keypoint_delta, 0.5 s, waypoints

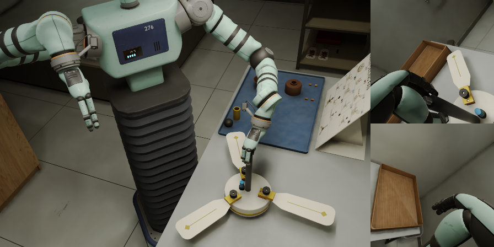R -280 527 639, 0 100 0, 38 0 -93, 81, tips 13 -10 103, 18 89 104, 3 90 105. L 131 893 789, 1 100 1, 52 -1 85, 30, tips 13 -18 104, 18 -61 106, 3 -60 105. Base. Camera 1938, -6 67 74, 100 10 0

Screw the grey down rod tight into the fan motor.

R500500500 L501499500445500504549500494t501500500i500500500m500500500 B500500500
